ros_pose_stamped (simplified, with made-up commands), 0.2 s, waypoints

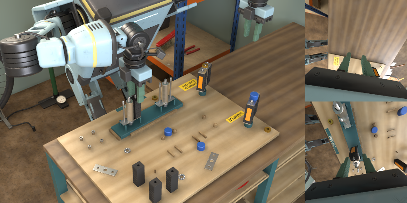R 386 -171 986, 0 -1 -100, 100 -2 0, 38. L 435 299 1058, 0 0 -100, 100 1 0, 32. Base. Camera 1187 -723 1762, -61 47 -64, 61 79 0
right_pose: {position: {x: 0.3857, y: -0.1707, z: 0.9857}, orientation: {x: 0.715, y: 0.699, z: -0.001, w: 0.003}}
right_gripper: {position: 0.0380}
left_pose: {position: {x: 0.4353, y: 0.2995, z: 1.0584}, orientation: {x: 0.702, y: 0.712, z: -0.001, w: 0.000}}
left_gripper: {position: 0.0318}
base: {forward: 0.0000, left: 0.0000, turn_left: 0.000}

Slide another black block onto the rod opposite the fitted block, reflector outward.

right_pose: {position: {x: 0.5410, y: -0.2152, z: 0.9957}, orientation: {x: 0.940, y: 0.343, z: -0.001, w: 0.000}}
left_pose: {position: {x: 0.4359, y: 0.2999, z: 1.0587}, orientation: {x: 0.702, y: 0.712, z: 0.003, w: 0.002}}
base: {forward: 0.0001, left: 0.0006, turn_left: 0.000}
